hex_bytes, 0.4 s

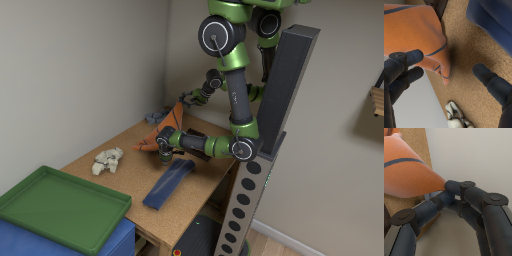R 23 604 1240, -75 50 43, -42 -87 26, 0, tips 0 0 144, 12 5 146, -12 1 146. L -27 797 1037, 1 57 82, -1 82 -57, 60, tips 0 39 146, 12 -38 146, -12 -38 146. Base. Camera 939, 7 52 85, 99 -13 0

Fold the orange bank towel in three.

7987517848127F17D2FF180080080080080080080080080080080080080080080085A800800800800800800800800800800800800
